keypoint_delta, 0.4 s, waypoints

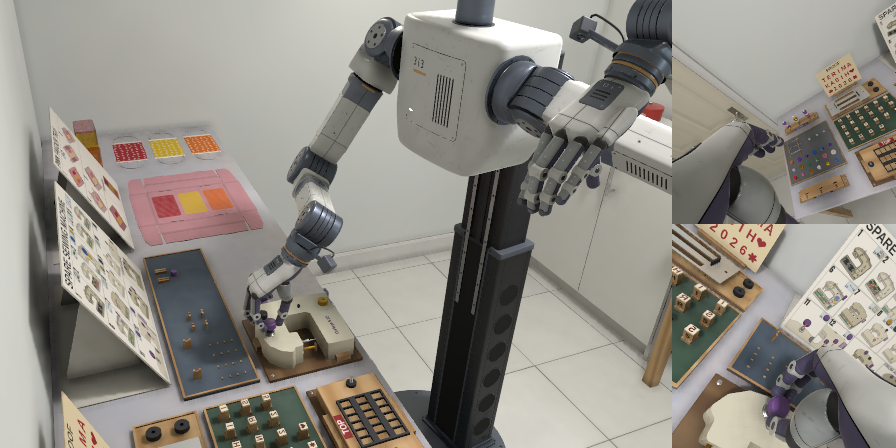R -100 775 1012, 1 100 -1, -94 1 -35, 18, tips 16 29 125, 24 61 126, 6 63 125, -10 43 56, -22 41 51. L 291 324 707, 0 100 0, 85 0 53, 96, tips 15 12 123, 21 -106 124, 4 -106 125, -13 -107 122, -28 -104 102. Base. Camera 859, 2 48 88, 100 -4 0

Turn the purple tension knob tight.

R500500500484500478513499523t501515496i499494498m500495498r500500500l501500501 L499500500 B500500500
